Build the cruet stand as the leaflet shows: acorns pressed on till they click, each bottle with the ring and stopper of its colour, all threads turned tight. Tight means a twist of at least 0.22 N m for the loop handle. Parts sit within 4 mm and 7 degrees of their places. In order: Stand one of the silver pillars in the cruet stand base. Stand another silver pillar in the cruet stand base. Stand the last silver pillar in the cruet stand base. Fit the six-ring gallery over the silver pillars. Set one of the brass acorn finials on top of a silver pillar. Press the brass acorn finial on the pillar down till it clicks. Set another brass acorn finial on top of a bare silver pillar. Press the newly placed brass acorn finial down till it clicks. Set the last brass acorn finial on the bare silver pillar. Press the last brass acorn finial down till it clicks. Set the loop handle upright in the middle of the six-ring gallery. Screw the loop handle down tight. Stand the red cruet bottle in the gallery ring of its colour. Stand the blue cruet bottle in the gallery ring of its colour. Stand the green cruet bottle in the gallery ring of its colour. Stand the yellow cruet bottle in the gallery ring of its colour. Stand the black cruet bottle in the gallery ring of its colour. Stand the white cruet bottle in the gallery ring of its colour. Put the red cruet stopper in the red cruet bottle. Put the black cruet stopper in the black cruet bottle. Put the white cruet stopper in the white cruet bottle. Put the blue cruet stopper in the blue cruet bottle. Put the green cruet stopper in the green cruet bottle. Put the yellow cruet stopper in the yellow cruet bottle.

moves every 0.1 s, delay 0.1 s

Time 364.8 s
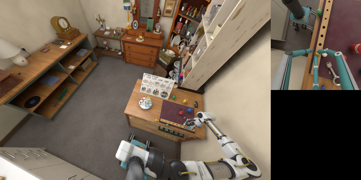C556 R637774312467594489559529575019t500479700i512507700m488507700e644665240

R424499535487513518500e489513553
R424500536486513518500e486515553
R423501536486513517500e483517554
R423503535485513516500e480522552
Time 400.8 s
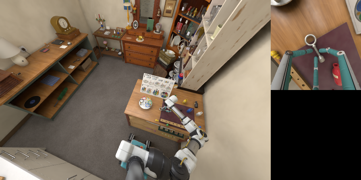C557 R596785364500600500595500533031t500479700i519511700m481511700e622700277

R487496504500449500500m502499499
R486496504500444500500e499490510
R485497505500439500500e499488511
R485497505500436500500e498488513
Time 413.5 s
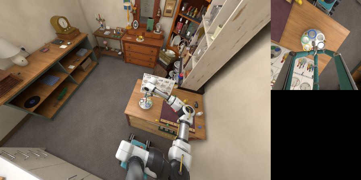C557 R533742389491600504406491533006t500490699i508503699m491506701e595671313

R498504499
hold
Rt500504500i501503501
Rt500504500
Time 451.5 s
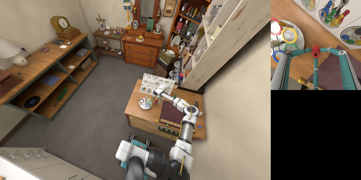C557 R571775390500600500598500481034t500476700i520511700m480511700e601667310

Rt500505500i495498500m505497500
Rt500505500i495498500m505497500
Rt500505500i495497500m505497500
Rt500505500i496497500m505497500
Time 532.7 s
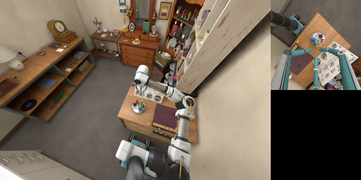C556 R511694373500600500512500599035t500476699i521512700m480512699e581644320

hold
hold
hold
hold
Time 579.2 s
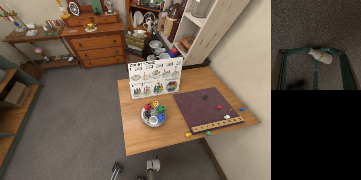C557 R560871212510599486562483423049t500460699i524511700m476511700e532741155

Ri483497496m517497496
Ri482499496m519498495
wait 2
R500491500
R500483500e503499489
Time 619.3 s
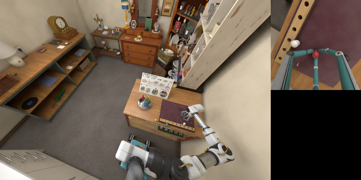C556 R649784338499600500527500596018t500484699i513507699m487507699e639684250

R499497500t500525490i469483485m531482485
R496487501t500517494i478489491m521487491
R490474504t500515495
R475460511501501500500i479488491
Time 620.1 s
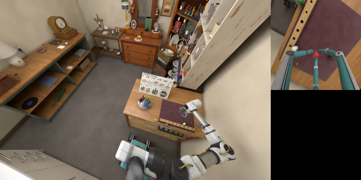C557 R631763347500600501530500595016t500485698i512507699m488508699e639680255

R439449529500504500500e492489533
R439449530500504500500e489489538
R439449530500504500500
R439449530500504500500
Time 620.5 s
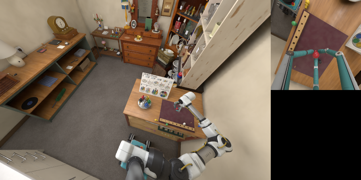C557 R614748356500600501534499594016t500485698i512507699m488508699e636676266

R439449530500504500500
R439449529499504500500
R440450529499504500500i478489491m520486491
R445455526500503500500e475481542
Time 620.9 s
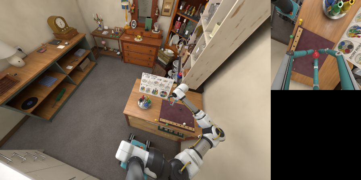C557 R594732366500600500539500592016t500485698i512507699m488508699e628671282

R453461523500502500500e477481535
R465470516500502500500
R476480510
R487489505
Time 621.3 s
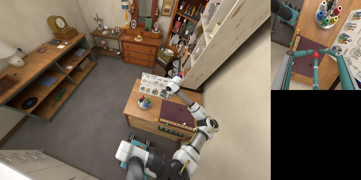C557 R581721373500600500541500591016t500485698i512508699m487507699e622666292

hold
R498497500501500500500
hold
hold
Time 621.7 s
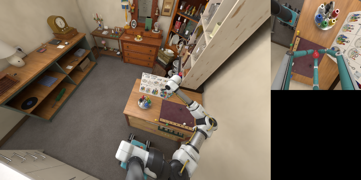C557 R580720373500600500541500591016t500485698i512508699m487507699e621665292

hold
hold
R485501506i479488491m521486490
R471504514500501500500
R451508524500502500500
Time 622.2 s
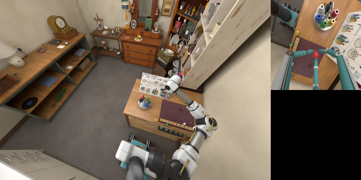C557 R575721376500600500542500591016t500485698i512507699m487507699e619666295

R438511531500503499500
R429513534500503499500
R426513535500503499500e444501541
R426513535500503500500
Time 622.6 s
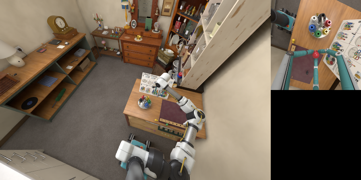C557 R553725387501600499545500589016t500485698i512507699m487507699e603667308

R428513535501504500500
R435513531t500517495i476486489m524484488
R443516527501503500500t500518494i475485488m526484487
R456528520501503500500t500521492i472484486m529482485
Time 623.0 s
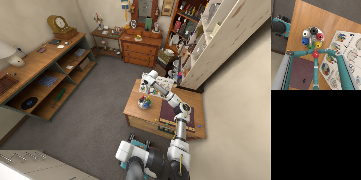C557 R533731397500600499548500588016t500485698i512507699m488507699e583668319

R468543514m528483486e465517509
R481551508501502500500
R490549504t500521493m528482486
R496538501501501500500
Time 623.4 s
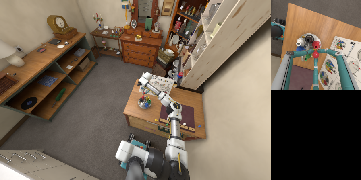C557 R527747400501600499550500586016t500485698i512507699m488507699e573674321

R498526499
R499514499
hold
hold
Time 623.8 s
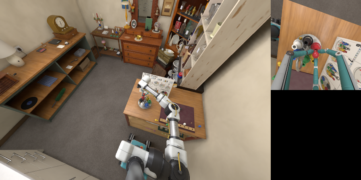C557 R526752400501600500550500586016t500485698i512507699m488507699e573678320

hold
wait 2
R498502499500500498500
R497506499500500496500
R497510498
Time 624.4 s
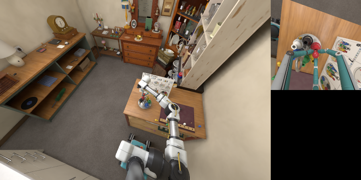C557 R526753400502600500550499586016t500485698i512507699m488507699e571678320

R498510498
R499507499
R499503499
hold
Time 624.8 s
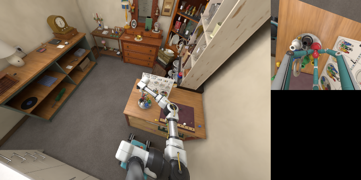C557 R526755400504600500550498586016t500485698i512507698m488507699e570679321

Rt500522492i471484486m530481485
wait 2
R499506499t500528489i464479480m537478479
R499512499t500529488i462478479m538477478
R498516499m539476478
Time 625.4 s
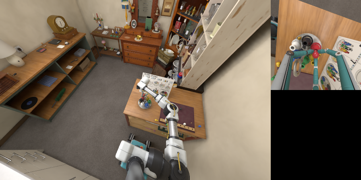C557 R526756400504600500550498586015t500485698i512507698m488507699e570680321

R498517499t500529488
R499517499
R499517499
Rt500530487m539478478
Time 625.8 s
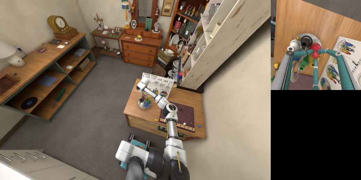C556 R526759402504600501550497586015t500486698i511507698m488507698e569681322

hold
R499516499
hold
hold
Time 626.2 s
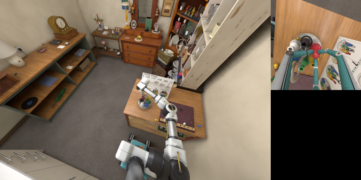C556 R526759403504600501550497586015t500486697i511507698m487507698e569682323

R499507499t500515495i480488492m521488492
R499500499t500500501i500500501m500500501
R498499499t500499500i501500500
R498497499t500499500i501500500m499500500e502495501
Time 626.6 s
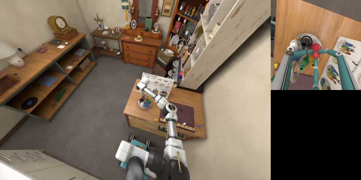C557 R526759401504600500550498586019t500484698i512508698m486508699e568681321

R498487499t500499499i501501499m499501499
R500472499t500498500i502501500
R503452499500499500500t500497500i502501500m498501500
R508437500500498500500
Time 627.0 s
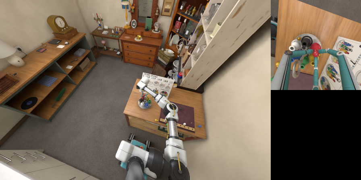C557 R526752400504600500550498586023t500481697i514509698m484509698e571677321

R520433503499497500500t500498500i504502500m497502500
R534437506499497500500t500498501i505502501m497502500e516466499
R552454508499496500500t500498502m497502501e523471496
R566471507500496501500t500498502
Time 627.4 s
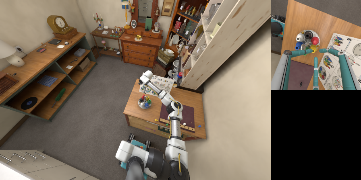C557 R539730403504600500546498589032t500478699i519511699m480511699e577666321

R575487500500495501500t500498501i501501501
R579494491500495501500
R579497481500495500500i501500500
R578499475500495500500e556501470
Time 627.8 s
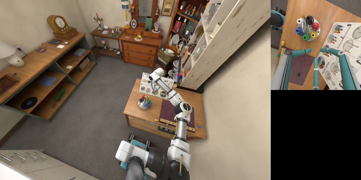C557 R565728400502600500541499591034t500476700i520512699m479512700e593665315

R576499470499495500500
R575500468499494500500
R574500467499494501500
R574502466500494501500
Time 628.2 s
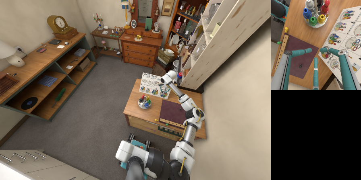C557 R587729391502600500536499593034t500476700i521512699m479512700e611666303

R574503466500495501500e541502461
R573506465500495500500e538501459
R572511466499495500500e532502461
R571518466499495500500e528506462
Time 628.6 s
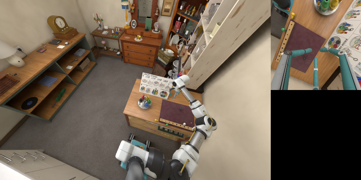C557 R612731381501600500530499595034t500476700i521512699m479512700e624667289

R568527468499495500500
R565535469500495500500
R557544473500495500500
R549552476500495500500
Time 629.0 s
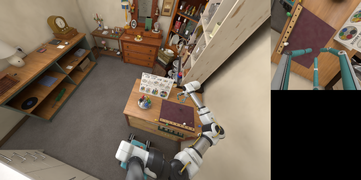C557 R634742371500600500525500597035t500476700i521512699m479512700e631671278

R537560482500496500500
R528565486500496500500e498524494
R517562491
R509554494500498499500
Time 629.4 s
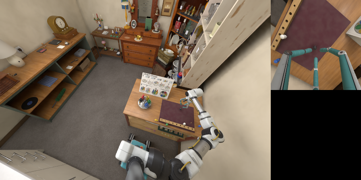C557 R645763366499600499520501598035t500476700i521512699m479512700e631678275

R503539497
R500526498501499499500
R499513499
hold
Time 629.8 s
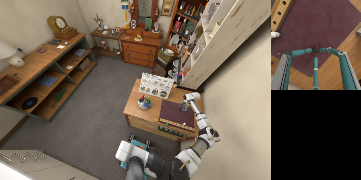C557 R646774365500600500519500598035t500476700i521512699m479512700e629683276

R499500499500500500500
hold
hold
hold
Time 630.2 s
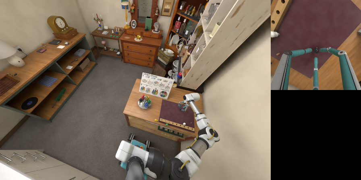C557 R646775365500600500519500598035t500476700i521512699m479512700e629684276

R498509500
R497518500
R497525500500499500500
R498522501
R498515500
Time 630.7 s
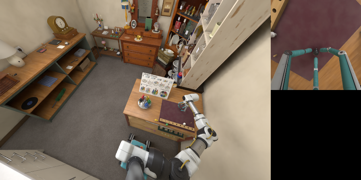C557 R646780365500600500518500598035t500476700i521512699m479512700e627687277

hold
hold
hold
R499498499
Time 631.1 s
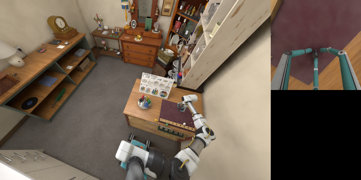C557 R646784366500600500518500598035t500476700i521512699m479512700e626688278

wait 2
Rt500503500i498499500m503499500
Rt500505500i496498500m505498500
Rt500505500m504497500
Rt500505500i496498500m504497500
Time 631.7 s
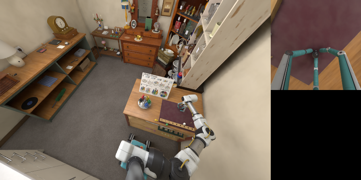C557 R646784366500600500518500598026t500481700i517510699m484510700e626688278

Rt500505500i496498500m504497500
Rt500505500i496498500m505498500
Rt500501500i496498500m501500500
Rt500506498i494496498m507496497
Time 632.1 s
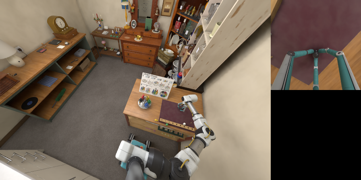C557 R646783366500600500518500598020t500485700i514509700m486508700e626688278

Rt500515494i483490493m519489492
Rt500519493i478487490m523486490
R498496499t500517493
R495485500t500516494
